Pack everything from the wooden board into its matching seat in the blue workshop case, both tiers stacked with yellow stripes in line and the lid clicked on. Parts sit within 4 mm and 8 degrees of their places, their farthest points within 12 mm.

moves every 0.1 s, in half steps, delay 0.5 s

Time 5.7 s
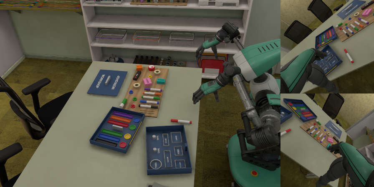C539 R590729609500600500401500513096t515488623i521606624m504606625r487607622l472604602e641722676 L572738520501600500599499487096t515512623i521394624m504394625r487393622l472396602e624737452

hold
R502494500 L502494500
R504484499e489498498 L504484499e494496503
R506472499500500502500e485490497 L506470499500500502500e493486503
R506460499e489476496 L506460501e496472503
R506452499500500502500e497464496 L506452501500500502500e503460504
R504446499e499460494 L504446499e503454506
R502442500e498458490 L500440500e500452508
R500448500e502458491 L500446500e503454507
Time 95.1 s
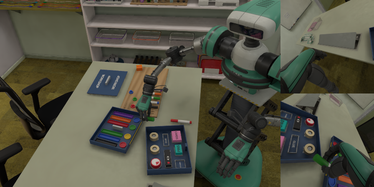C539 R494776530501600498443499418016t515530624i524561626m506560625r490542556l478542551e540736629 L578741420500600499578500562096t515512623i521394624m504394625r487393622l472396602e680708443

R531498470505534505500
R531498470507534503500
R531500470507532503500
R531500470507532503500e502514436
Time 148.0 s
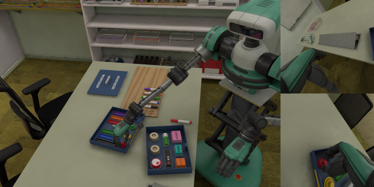C539 R456790500500600501409500459019t515530625i524564625m506564625r490541560l478540554e539731569 L578741420500600499578500562096t515512623i521394624m504394625r487393622l472396602e680708443

R500446508504482501500r500500502
R495452517505476503500l501500501
R496466529505472505500
R493480538507470505500
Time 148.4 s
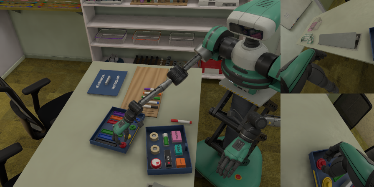C539 R456785500499600501409500458020t515530625i524564625m506564625r490541564l478539558e539732571 L578741420500600499578500562096t515512623i521394624m504394625r487393622l472396602e680708443

R492490544507470503500
R491498547505470503500
R491500547505470505500e489504549
R491500547505470507500
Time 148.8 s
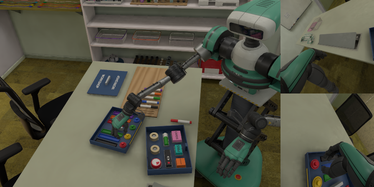C539 R456775505495600505419499442022t515528625i524566626m506566625r490541566l479539560e536733577 L578741420500600499578500562096t515512623i521394624m504394625r487393622l472396602e680708443

R491500549505470505500
R491500549505470505500
R493500548503470506500
R493502546503470507500
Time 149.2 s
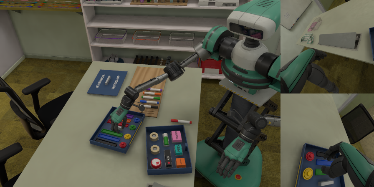C539 R454774513491599507431499428022t515528625i524566626m506566625r490541566l479539560e534734586 L578741420500600499578500562096t515512623i521394624m504394625r487393622l472396602e680708443

R494510540503472506500
R494520530503476506500
R498520519501484504500
R500512508
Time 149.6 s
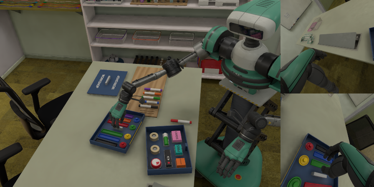C539 R452774523485598509449500414022t515528625i524566626m506566625r490541566l479539560e533735595 L578741420500600499578500562096t515512623i521394624m504394625r487393622l472396602e680708443

hold
hold
hold
hold
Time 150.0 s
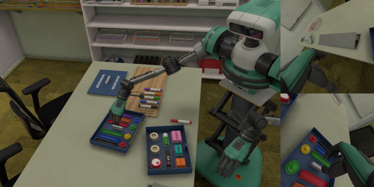C539 R450778530479598507464499407022t515528625i524566626m506566625r490541566l479539560e533736600 L578741420500600499578500562096t515512623i521394624m504394625r487393622l472396602e680708443

R502518500502500500500
R502536502
R502552502
R502554502t500504500i500497500m500497500
R502546502t500506500i500495500m500495500
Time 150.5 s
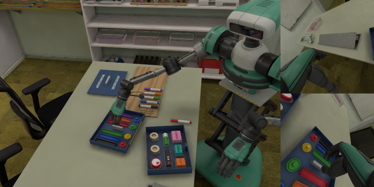C539 R450778530479598507464499407022t515528625i524566626m506566625r490541566l479539560e533736600 L578741420500600499578500562096t515512623i521394624m504394625r487393622l472396602e680708443

R502532500t500506500i500494500m500495500
R500514500500500500500t500506500i500494500m500495500
Rt500505500i500494500m500495500
Rt500505500i500498500m500495500
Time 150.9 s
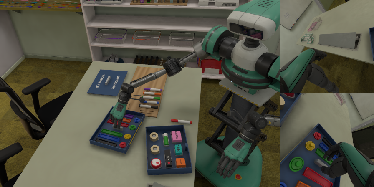C539 R451787530480598508464500407021t515529625i524565626m506565625r490541566l479539560e535738598 L578741420500600499578500562096t515512623i521394624m504394625r487393622l472396602e680708443

Rt500505498i499497499m500498499
Rt501513495i498494497m500496497r500500498l500500498
R500500500t502519492i498490496m499492495r500500497
Rt502521492i498489496m499491495l500500497
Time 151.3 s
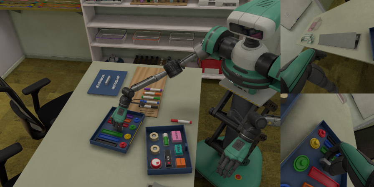C539 R451792530480598508464500407009t515535625i524559626m506559626r490541566l479539560e535739597 L578741420500600499578500562096t515512623i521394624m504394625r487393622l472396602e680708443

Rr500500497
Rr500500497l501500498
Rr500500497l501501498
Rr500500497l501501498
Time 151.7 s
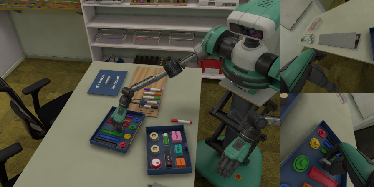C539 R451792530480598508464500407006t515537624i524558625m506558625r490541564l479539557e535739597 L577741420500600499578500562096t515512623i521394624m504394625r487393622l472396602e680708443

hold
Rr500501497l500500498
R500496500
Rr500501497l500500498
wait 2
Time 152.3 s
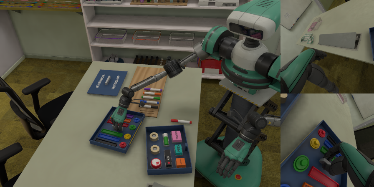C539 R451792530480598508464500407006t515537624i524558626m506558625r490541560l479540554e535739597 L577741420500600499578500562096t515512623i521394624m504394625r487393622l472396602e680708443

R502484500r499501499l500501499
R502468500
R500448500500498500500
R504432497500496500500
R518420488500492500500
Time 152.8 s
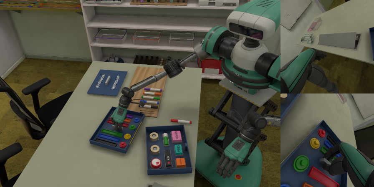C539 R451792530480598508464500407006t515537624i524558626m506558625r490542557l479540552e535738597 L577741420500600499578500562096t515512623i521394624m504394625r487393622l472396602e680708443

R537420481500490500500
R563438465500488500500
R583460453500486500500
R596482447500486498500
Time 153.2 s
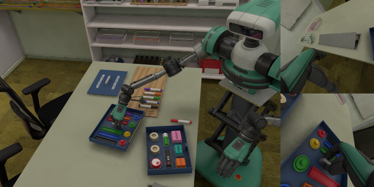C539 R451783530480598508466500406006t515537624i524558626m506558625r490542556l478541551e534737599 L577741420500600499578500562096t515512623i521394624m504394625r487393622l472396602e680708443

R598490446498486498500
R597496444498486498500
R597496444500486500500
R598498446500486500500
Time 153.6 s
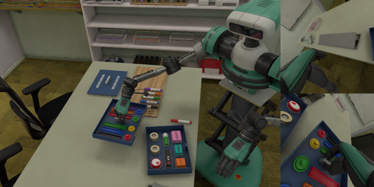C539 R465770522479597506475500403006t515537624i524558626m506558625r490542556l478541551e535738603 L577741420500600499578500562096t515512623i521394624m504394625r487393622l472396602e680708443

R597496444500486500500
R598496446500486498500
R597494444500486498500
R592496448500488500500
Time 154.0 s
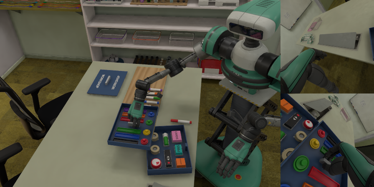C539 R485770510478598504484500401006t515537624i524558626m506558625r490542556l478541551e538742603 L577741420500600499578500562096t515512623i521394624m504394625r487393622l472396602e680708443

R587500453500488500500
R574506459498490500500
R559512468498492498500
R537518481500494498500
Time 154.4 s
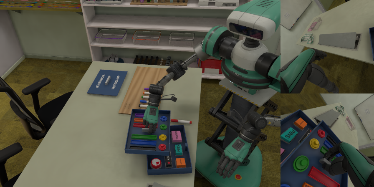C539 R502770500478598502493500400006t515537624i524558626m506558625r490542556l478541551e541746599 L577741420500600499578500562096t515512623i521394624m504394625r487393622l472396602e680708443

R518520490500496500500
R508512498
hold
R500496500
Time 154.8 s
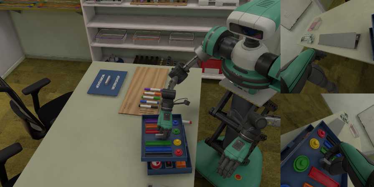C539 R518772491478598500500500400006t515537624i524558626m506558625r490542556l478541551e544749593 L578741420500600499578500562096t515512623i521394624m504394625r487393622l472396602e680708443

hold
R500496500
hold
R500502502
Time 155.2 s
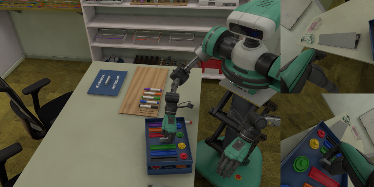C539 R520775490478598499502500400006t515537624i524558626m506558625r490542556l478541551e545750593 L577741420500600499578500562096t515512623i521394624m504394625r487393622l472396602e680708443

R500510502500498498500
R500514502
R502514500
R502514500
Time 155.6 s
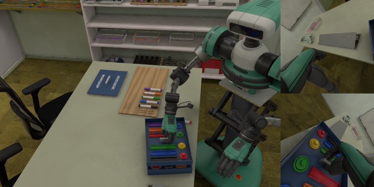C539 R520775490478598499502500400006t515537624i524558626m506558625r490542556l478541551e545750593 L577741420500600499578500562096t515512623i521394624m504394625r487393622l472396602e680708443

R502514500500500498500
R500512502
R502512502
R502512502
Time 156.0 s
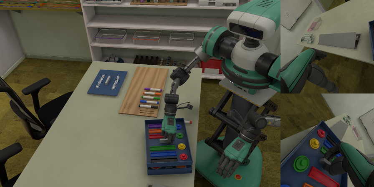C539 R520778490479598499503500400006t515537624i524558626m506558625r490542556l478541551e546751594 L577741420500600499578500562096t515512623i521394624m504394625r487393622l472396602e680708443

R502514500t501515495i499492497m500494498
Rt500505498i500497499m500498499
R500500500t500499500i500501500m500501500
Rt500499500m500501500
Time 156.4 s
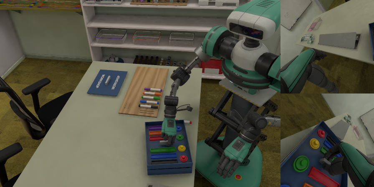C539 R520782490480598499503499400006t515537624i524558626m506558625r490542556l478541551e547751594 L577741420500600499578500562096t515512623i521394624m504394625r487393622l472396602e680708443

Rt500499500i499502500m500502500
Rt500498500i500502500m500503500
R500498502t500494500i500505500m500505500r500499501l500499501
Rr500497503l501498503
Rm500502500r500499506l500498505
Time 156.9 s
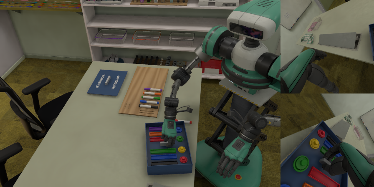C539 R520783489480598499503499400010t514535625i524559626m506560625r490542556l478541551e547752594 L578741420500600499578500562096t515512623i521394624m504394625r487393622l472396602e680708443

R500500500t501499500r500499505
hold
R500500500r500500502l501500502
R500502500r500500502
Rr500500502l501500502
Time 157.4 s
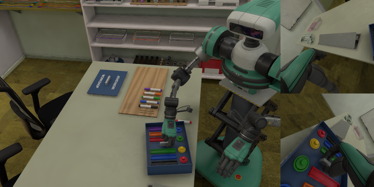C539 R520783490480598499503499400020t514529625i524564626m506564625r490540558l479540553e547752594 L578741420500600499578500562096t515512623i521394624m504394625r487393622l472396602e680708443

Rr500500502l500500502
Rr500500502
hold
R500488500t500496500i500504500m500504500
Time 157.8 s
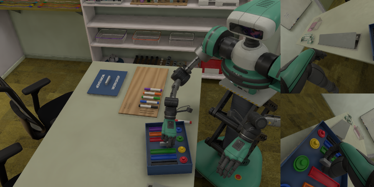C539 R520783490480598499503499400020t515529625i524564626m506564625r490540563l479539557e547752594 L578741420500600499578500562096t515512623i521394624m504394625r487393622l472396602e680708443

R500468500
R495456515
R486458543500504498500
R476470574501506496500
R470486598501506494500
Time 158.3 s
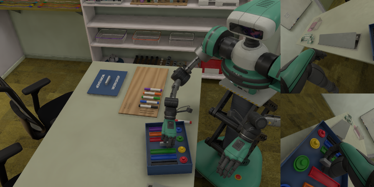C539 R520784490480598499503499400021t515529625i524565626m506564625r490540566l478539559e547752594 L578741420500600499578500562096t515512623i521394624m504394625r487393622l472396602e680708443

R466496608500508492500
R465500611500508492500
R464500609500508492500
R466502610501508494500
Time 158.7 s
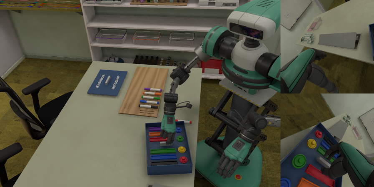C539 R518775498481598499500499400028t515525625i524568626m506568625r490540566l478539559e545750600 L578741420500600499578500562096t515512623i521394624m504394625r487393622l472396602e680708443

R466500610501508494500
R466500610500508492500
R465500611500508492500
R465500611500508492500
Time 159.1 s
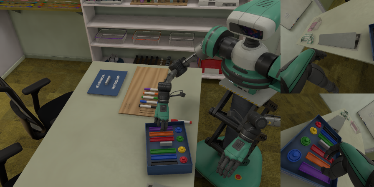C539 R511775520486599500495499400028t515525625i524568626m506568625r490540566l478539559e546747621 L578741420500600499578500562096t515512623i521394624m504394625r487393622l472396602e680708443

R466500608501508494500
R466500610501508494500
R466504608501508494500
R467510604500508492500
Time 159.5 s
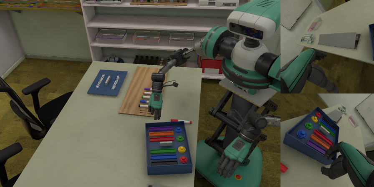C539 R504775543491600500489499401028t515525625i524568626m506568625r490540566l478539559e549738640 L578741420500600499578500562096t515512623i521394624m504394625r487393622l472396602e680708443

R476520584501508494500
R486530554
R492528524502502498500
R497514507
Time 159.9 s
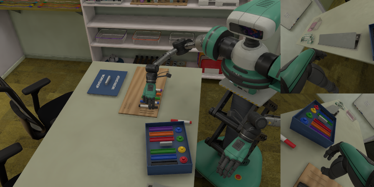C539 R498775563495600500485499401028t515525625i524568626m506568625r490540566l478539559e556729653 L578741420500600499578500562096t515512623i521394624m504394625r487393622l472396602e680708443

hold
hold
hold
hold
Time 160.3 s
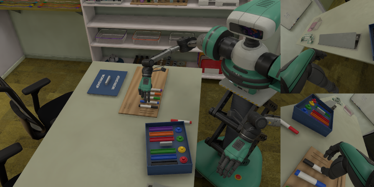C539 R494779577498600499481499402028t515525625i524568626m506568625r490540566l478539559e561731656 L578741420500600499578500562096t515512623i521394624m504394625r487393622l472396602e680708443

R500518500
R500538498
R500554498
R500556500t500504500i500496500m500497500
R502546500t500507500i500494500m500495500
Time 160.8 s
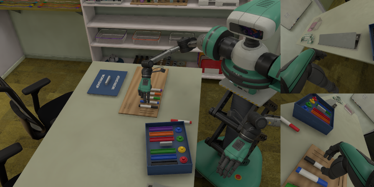C539 R494780578499600500480500402028t515525625i524568626m506568625r490540566l478539559e561731655 L578741420500600499578500562096t515512623i521394624m504394625r487393622l472396602e680708443

R502532500i500493500
R500514500t500505500i500493500m500495500
R500504500500502500500t500505500i500493500m500495500
R500500500t500500499i500498499m500495500
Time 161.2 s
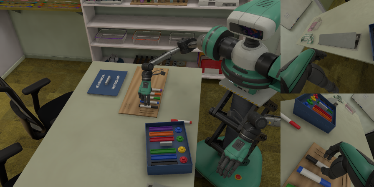C539 R494788577499600500480500402028t515525625i524568626m506568625r490540566l478539559e561734654 L578741420500600499578500562096t515512623i521394624m504394625r487393622l472396602e680708443

Rt500500499m500495500
Rt500506499i499495499m500499500
Rt501512497i499492498m500498498r500500498l501500499
Rt501517496i499490498m500496497r500500497l501500497
